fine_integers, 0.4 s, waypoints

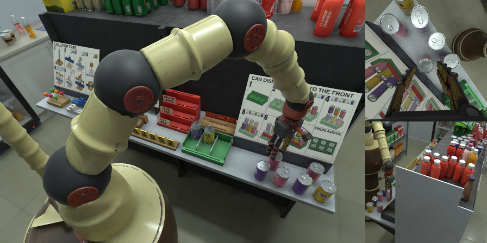R 677 -213 986, 0 0 -100, -95 31 0, 64. Base. Camera 39 -335 1702, 48 54 -69, 70 -71 -6
67718,-21292,98616,-18491,25355,-57,6394,0,0,0

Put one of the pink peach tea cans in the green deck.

67927,-21214,95270,-18497,25366,-18,6394,-1,1,0
